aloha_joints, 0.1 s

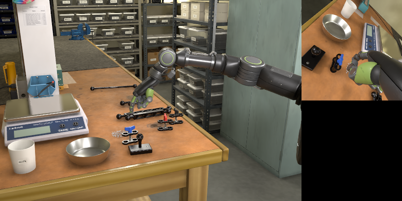R joints 106 16 79 41 -73 -68 -4, 659 -44 122, -12 -6 -99, 87 47 -13, 0, tips 33 71 88, 30 104 107, 6 47 62, -12 44 57, -26 42 54. Torso joints 789. Camera 160 963 535, 41 -86 -32, -90 -43 -1
[1.850, 0.272, 1.381, 0.708, -1.273, -1.186, -0.074, 0.00, 0.033, 0.071, 0.088, 0.030, 0.104, 0.107, 0.006, 0.047, 0.062, -0.012, 0.044, 0.057, -0.026, 0.042, 0.054, 0.789]

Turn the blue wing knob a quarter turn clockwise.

[1.799, 0.130, 1.428, 0.428, -1.204, -1.249, -0.352, 0.00, 0.033, 0.071, 0.088, 0.030, 0.104, 0.107, 0.006, 0.047, 0.062, -0.012, 0.044, 0.058, -0.026, 0.043, 0.054, 0.789]
